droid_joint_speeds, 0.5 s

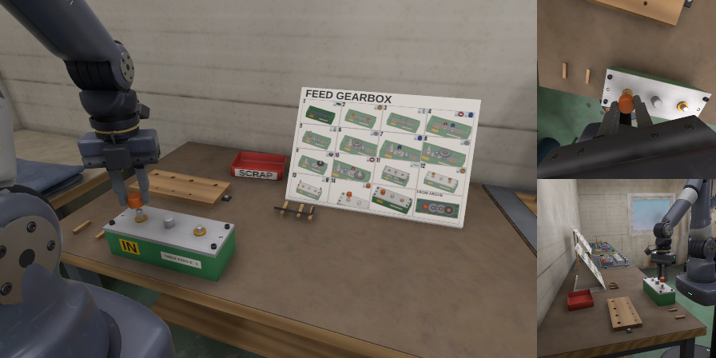R joints -16 13 122 0 46 166, 319 76 120, 0 0 -100, 51 -86 0, 27. Torso joints 542. Base. Camera -19 -273 394, 85 24 -48, 28 -96 2

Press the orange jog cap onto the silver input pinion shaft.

[0.01, 0.01, 0.00, 0.00, -0.01, -0.01, 1.00, 0.000, 0.000, 0.000, 0.000]
